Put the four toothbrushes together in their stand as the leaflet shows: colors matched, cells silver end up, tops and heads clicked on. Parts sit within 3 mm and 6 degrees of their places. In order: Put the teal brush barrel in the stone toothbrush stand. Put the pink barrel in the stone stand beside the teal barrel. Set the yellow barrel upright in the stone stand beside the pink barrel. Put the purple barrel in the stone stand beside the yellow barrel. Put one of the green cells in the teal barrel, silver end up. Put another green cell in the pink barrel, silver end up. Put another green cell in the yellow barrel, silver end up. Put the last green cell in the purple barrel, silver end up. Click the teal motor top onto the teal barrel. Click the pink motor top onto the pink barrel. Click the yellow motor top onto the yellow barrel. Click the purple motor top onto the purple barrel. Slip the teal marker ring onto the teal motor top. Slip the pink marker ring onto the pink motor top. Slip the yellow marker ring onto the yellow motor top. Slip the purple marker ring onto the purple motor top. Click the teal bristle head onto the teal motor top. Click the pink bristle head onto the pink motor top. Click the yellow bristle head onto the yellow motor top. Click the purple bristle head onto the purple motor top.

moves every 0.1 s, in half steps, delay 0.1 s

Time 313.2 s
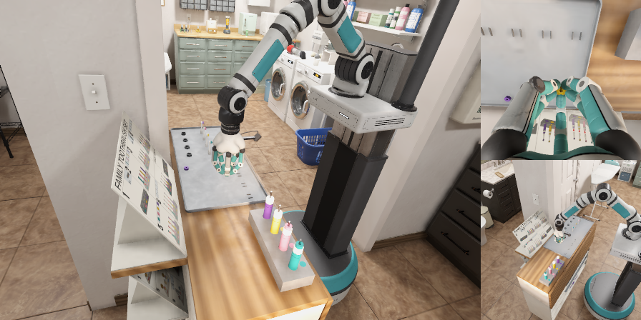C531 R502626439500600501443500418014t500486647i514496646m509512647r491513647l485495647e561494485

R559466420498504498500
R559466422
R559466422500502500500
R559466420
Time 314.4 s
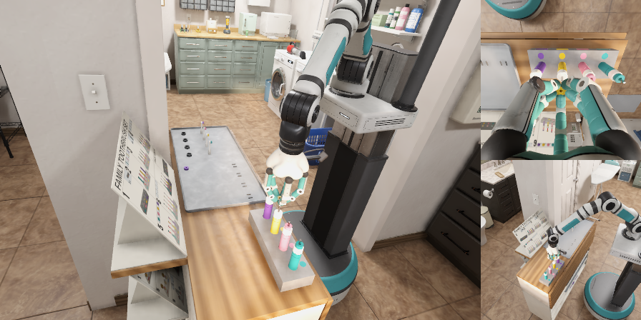C531 R537613393500600501440501420014t500486647i514496647m509512647r491513647l485496647e580495468

R502504504
hold
hold
R500498502
hold
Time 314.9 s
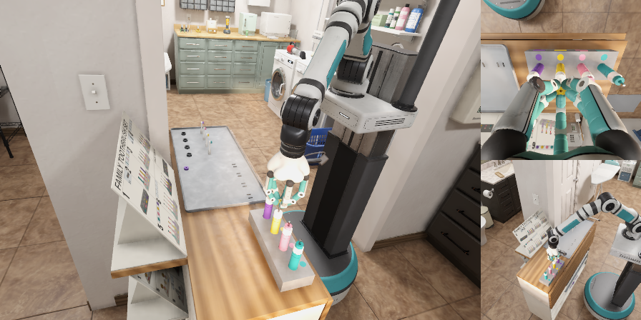C531 R537614393500600500440500420014t500486647i514496647m509512647r491513647l485496647e580496467

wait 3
R502500504m495495496r504495497l506502497
R502504504
R502506504
R502508504
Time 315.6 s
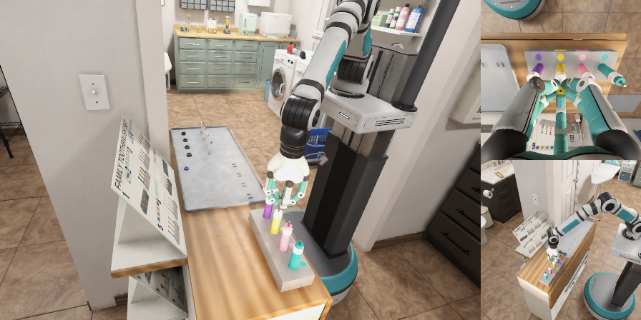C531 R537615393500600500440500420014t500486647i514496647m509512647r491513647l485495647e580496467

R502508504
R502510504
R502510504
R502508502
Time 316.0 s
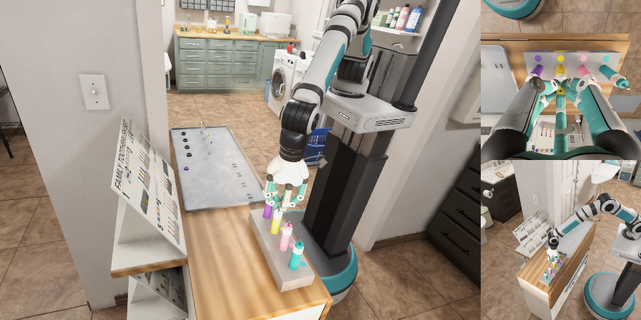C531 R537618393500600500440500420014t500486647i514496647m509512647r491513647l485495647e580497466

R500508502
R500508504
R500508504
R502510502r504494496l505504497
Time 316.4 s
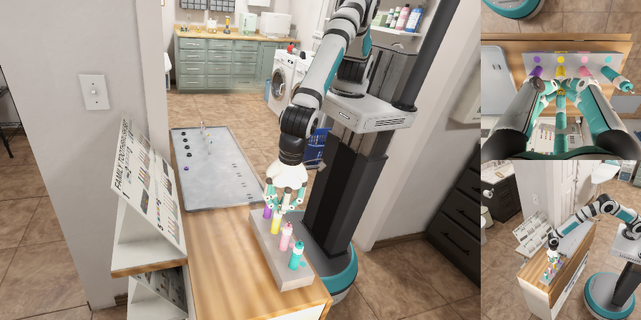C531 R537620393500600500440500420014t500486647i514496647m509512647r491513647l485495647e579498465

R502510502
R502506502
hold
hold
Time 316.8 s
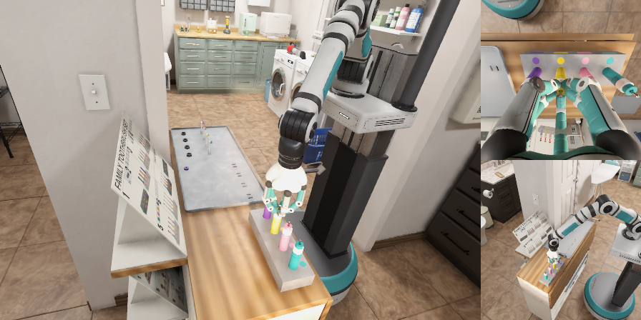C531 R537622393500600500440500420014t500486647i514496647m509512647r491512647l485496647e579499465

Rt500503499i497501499m496496498r503496498l504502498
Rt500501499i499500499m499499499r501499499l501501499
Rt500499500i501500500m500501500r500501500l499500500
hold
Rt500499500i501500500m500501500r499500500l499500500
Rt500499500i501499500m501501500r499501500l499500500
Rt500497500i503499500m502503500r498502500l497499500
Rt500493500i506498500m504505500r496505500l494498500
Rt500492500i507498500m504505500r496506500l493498500
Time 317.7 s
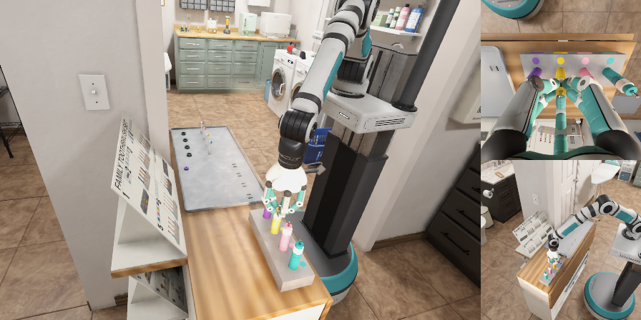C531 R537622393500600500440500420020t500482647i517495647m511515647r489515647l482495647e579499465

Ri506498500r497504500l495498500
hold
hold
R500496504
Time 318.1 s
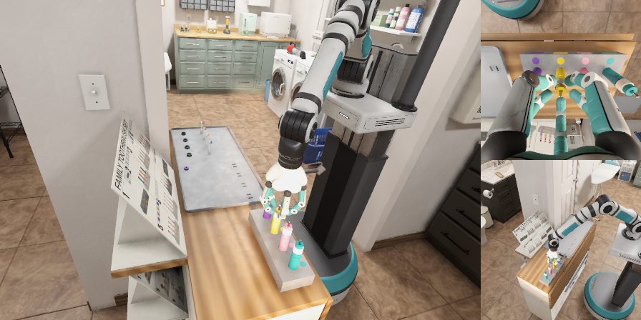C531 R537622393500600500440500420032t500475647i523493647m514519647r486519647l477493647e579499465

R500492504
R500482504
R495460510
R485442523
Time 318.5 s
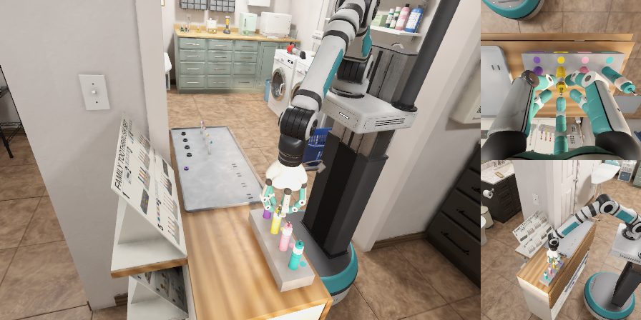C531 R537620393500600500440500420033t500475647i524493647m514520647r486519647l477492647e579498465

R463456550
R442484574
R433506584
R431514584
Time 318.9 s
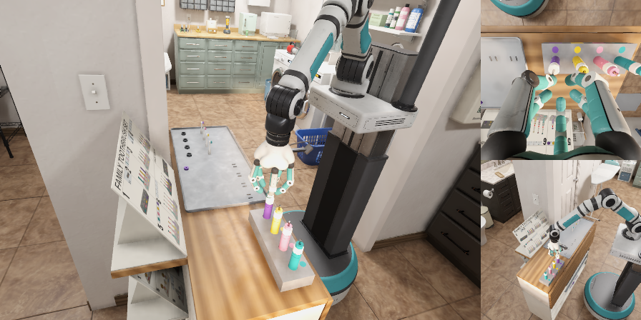C531 R525613407501600500440500420033t500475647i524493647m515520647r486519647l477492647e575492474

R433516584
R435518586
R433518586
R433520586
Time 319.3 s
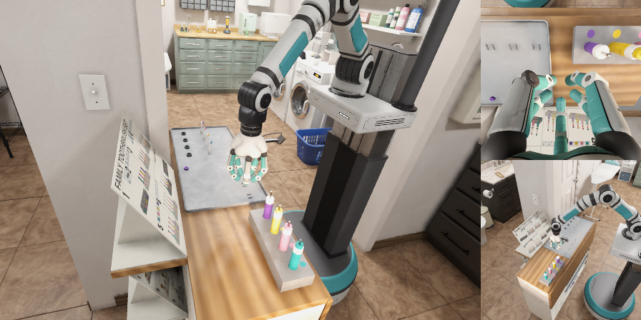C531 R511617423501600500440500420033t500475647i524493647m515520647r486520647l477492647e569492480

R433518586
R433518584
R433518584
R435518584
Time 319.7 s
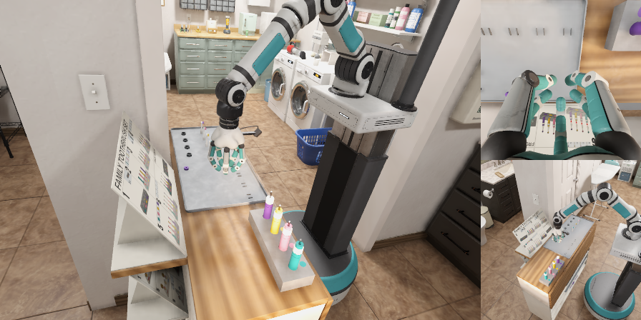C531 R496622441501600500440500420033t500475647i524493647m515520647r486520647l477492647e561494487

R435518584
R433518584
R433518586
R433520586
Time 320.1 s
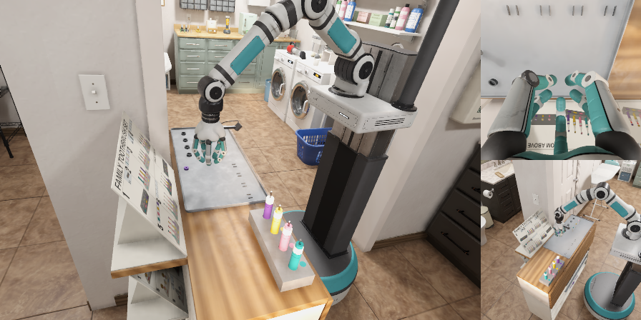C531 R480626459501600500440500420033t500475647i524493647m515520647r486520647l477492647e552498494

R435526582
R441534578
R455548559
R472554538
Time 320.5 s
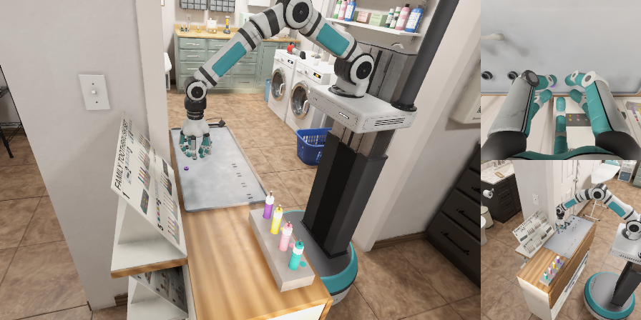C531 R466633476501600500440500420033t500475647i524493647m515520647r486519647l477492647e543507502

R489540517
R498520504
hold
hold
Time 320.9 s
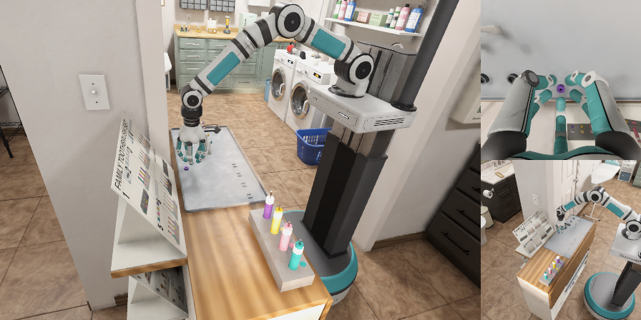C531 R463641479500600500440500420033t500475647i524493647m515520647r486520647l477492647e538514503

hold
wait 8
R502504502
R502510502
R502526502
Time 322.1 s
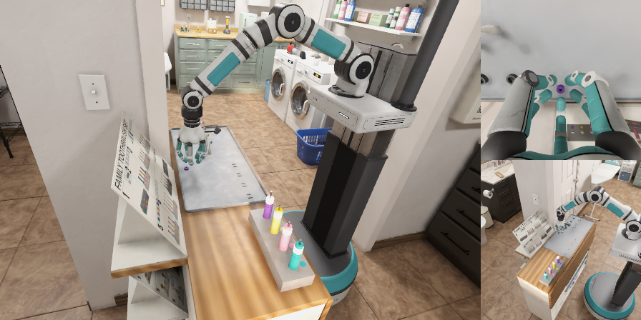C531 R463642479500600500440500420033t500475647i524493647m515520647r486520647l477492647e538514503

R502538502
R502530502
R502514502
R504504504
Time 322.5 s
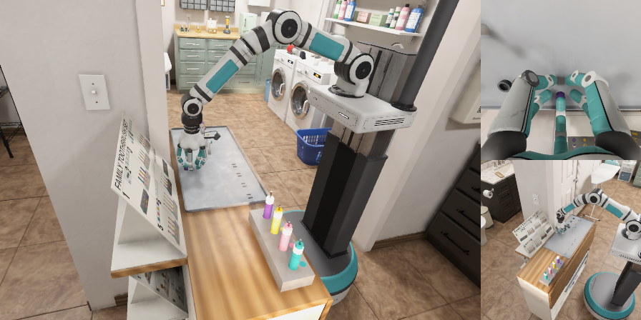C531 R463648479500600500440500420032t500475647i524493647m515520647r486519646l477492647e537518503

R510504505r499502501
R521504509
R527502512
R523504511r498502502
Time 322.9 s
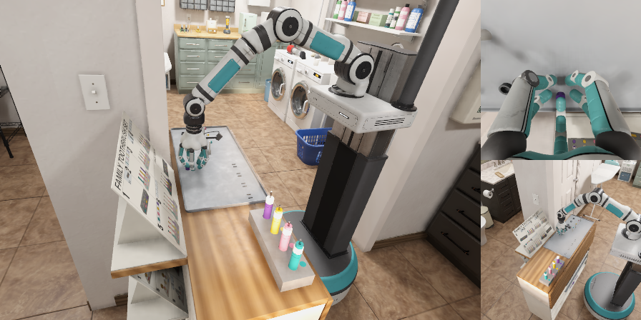C531 R465648480500600500440500420032t500475647i524493647m515520647r486519646l477492647e537517503

R516502507
R510498505
R504492504
R502484502500490498500
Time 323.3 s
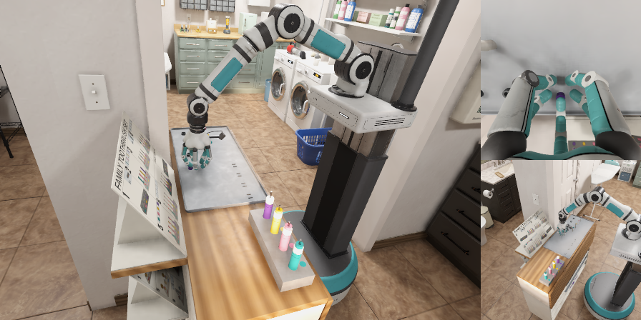C531 R468648481500600500440500420033t500475647i524493647m515520647r485520647l477492647e538515503

R500474500500478500500
R496472500500470500500r501499499
R492474500500466500500
R490480501500464500500
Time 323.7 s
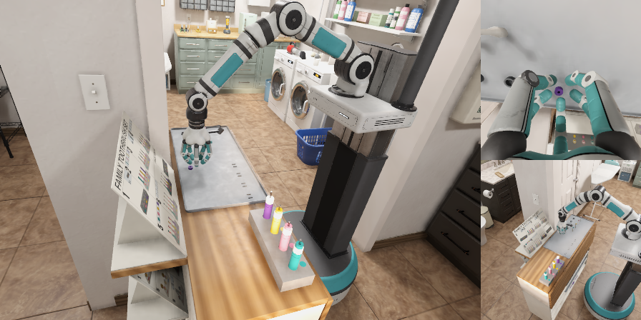C531 R467643481500600500455500411033t500475647i524493647m515520647r485520647l477492647e539512504

R490482499500464500500
R486484497500464500500
R484488497500466500500
R488500499500470500500
